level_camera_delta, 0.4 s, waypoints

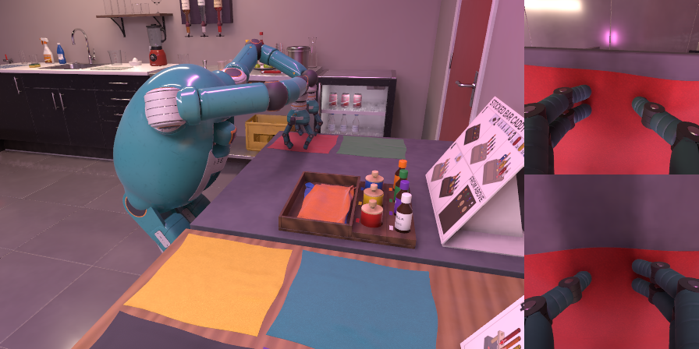R 132 468 1428, -1 100 0, -95 0 32, 44, tips 0 -31 146, 12 30 146, -12 30 146. L 192 468 1608, 0 100 1, 95 0 -31, 44, tips 0 31 146, 12 -30 147, -12 -30 146. Base. Camera 485, -1 38 92, 100 2 0

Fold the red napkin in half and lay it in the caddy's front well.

R500502500499500500493t500506499i500496500m500496500 L500502500500500500493t500494499i500504500m500504500 B500500500
